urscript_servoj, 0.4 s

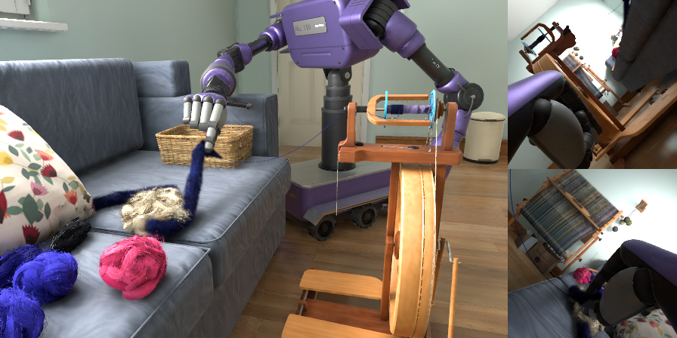R joints 88 -18 -95 44 -144 7 -146, 905 487 614, 39 46 -80, 30 76 58, 0, tips 22 65 217, 29 100 219, 11 79 110, -18 76 98, -39 73 89. L joints -34 22 -7 82 -117 -65 150, 256 691 192, 59 51 -63, -59 -26 -77, 0, tips 36 -77 141, 30 -82 217, 11 -76 130, -18 -70 116, -39 -68 105. Torso joints 181. Camera 1267 1570 885, -41 -86 -29, -90 44 -4
servoj([1.5302, -0.3118, -1.6573, 0.7723, -2.5141, 0.1208, -2.5550]) # right
rq_move(255) # right
set_thumb([0.022, 0.065, 0.217]) # right
set_index([0.029, 0.100, 0.219]) # right
set_middle([0.011, 0.079, 0.110]) # right
set_ring([-0.018, 0.076, 0.098]) # right
set_little([-0.039, 0.073, 0.089]) # right
servoj([-0.5910, 0.3771, -0.1164, 1.4331, -2.0461, -1.1301, 2.6109]) # left
rq_move(255) # left
set_thumb([0.036, -0.077, 0.141]) # left
set_index([0.030, -0.082, 0.217]) # left
set_middle([0.011, -0.076, 0.130]) # left
set_ring([-0.018, -0.070, 0.116]) # left
set_little([-0.039, -0.068, 0.105]) # left
set_torso([0.181])

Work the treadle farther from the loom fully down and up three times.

servoj([1.5318, -0.3118, -1.6606, 0.7734, -2.5115, 0.1212, -2.5532]) # right
set_thumb([0.028, 0.078, 0.213]) # right
set_index([0.030, 0.087, 0.214]) # right
set_ring([-0.018, 0.075, 0.098]) # right
set_little([-0.038, 0.072, 0.089]) # right
servoj([-0.5760, 0.4190, -0.0754, 1.4660, -1.9749, -1.0444, 2.5716]) # left
set_thumb([0.036, -0.077, 0.140]) # left
set_index([0.030, -0.084, 0.218]) # left
set_ring([-0.018, -0.070, 0.115]) # left
